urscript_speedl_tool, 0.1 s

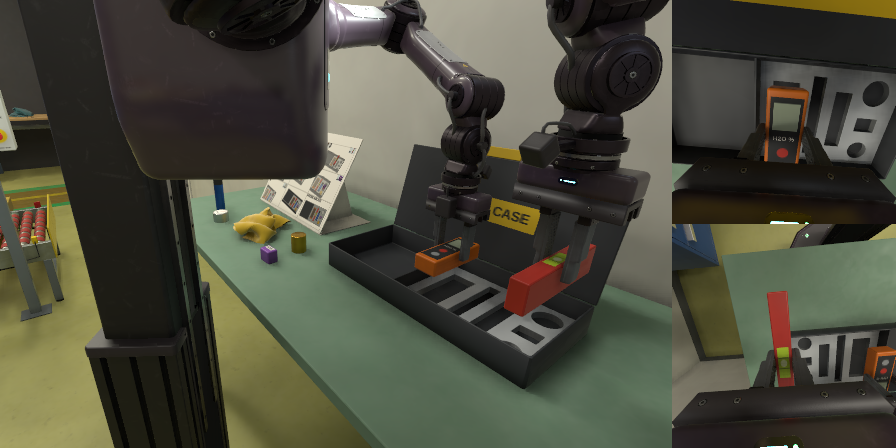R 260 198 383, 0 100 0, -60 0 80, 21. L 231 302 656, 0 100 1, 60 1 -80, 49. Base. Camera 1229, 0 36 93, 100 -1 0

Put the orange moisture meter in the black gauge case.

speedl(in_tool([0.000, 0.000, 0.000, 0.00, 0.00, 0.00]), a=5) # right
rq_move(255) # right
speedl(in_tool([0.002, 0.007, 0.021, 0.00, 0.00, 0.00]), a=5) # left
rq_move(163) # left
set_base([0.000, 0.000, 0.00])
